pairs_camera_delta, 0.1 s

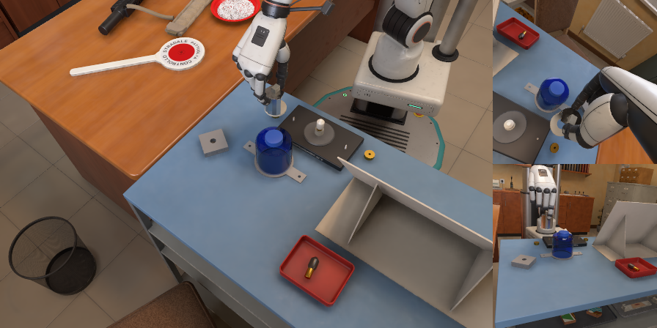R 68 -185 1029, 20 48 85, -62 74 -27, 19, tips 22 39 176, 21 95 178, 9 61 91, -14 58 82, -31 59 74. Base. Camera 926, -5 -56 -82

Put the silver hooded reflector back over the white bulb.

position x=+46 y=+6 z=-14 rotation rx=+0.2 ry=+0.3 rz=-0.3 grip=-14 thumb thumb_x=+0 thumb_y=+8 thumb_z=-2 index index_x=+1 index_y=-10 index_z=-2 middle middle_x=+0 middle_y=+2 middle_z=-1 ring ring_x=-1 ring_y=+1 ring_z=-2 little little_x=+0 little_y=+1 little_z=-2 | base forward=+0 left=+0 turn_left=+0.0
